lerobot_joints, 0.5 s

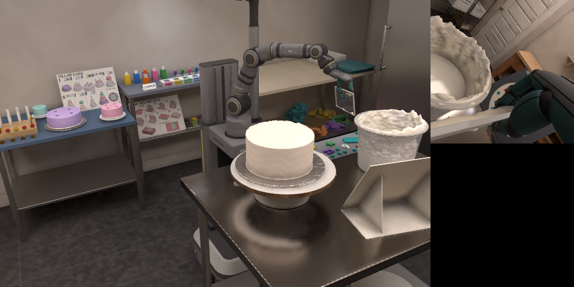R joints -28 14 1 73 -9 49 10, 531 255 336, 15 4 -99, 92 36 15, 0, tips 4 28 104, 17 34 98, 4 48 106. Torso joints 564. Base. Camera 1791 -907 895, -83 37 -42, 42 90 -4
{"j1.pos": -28.1, "j2.pos": 13.6, "j3.pos": 1.3, "j4.pos": 72.6, "j5.pos": -8.7, "j6.pos": 48.7, "j7.pos": 10.4, "grip.pos": 1, "thumb_x.pos": 4.0, "thumb_y.pos": 28.1, "thumb_z.pos": 103.9, "index_x.pos": 16.8, "index_y.pos": 33.8, "index_z.pos": 97.6, "middle_x.pos": 4.4, "middle_y.pos": 48.5, "middle_z.pos": 105.8, "t1.pos": 563.7, "forward.pos": 0.0, "left.pos": 0.0, "turn_left.pos": 0.0}

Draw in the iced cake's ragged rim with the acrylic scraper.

{"j1.pos": -14.2, "j2.pos": 3.2, "j3.pos": -2.9, "j4.pos": 78.5, "j5.pos": 5.9, "j6.pos": 55.8, "j7.pos": -9.2, "grip.pos": 0, "thumb_x.pos": 10.9, "thumb_y.pos": 41.2, "thumb_z.pos": 100.7, "index_x.pos": 15.9, "index_y.pos": 23.9, "index_z.pos": 89.8, "middle_x.pos": 4.2, "middle_y.pos": 45.0, "middle_z.pos": 104.9, "t1.pos": 563.7, "forward.pos": 0.0, "left.pos": 0.1, "turn_left.pos": 0.0}
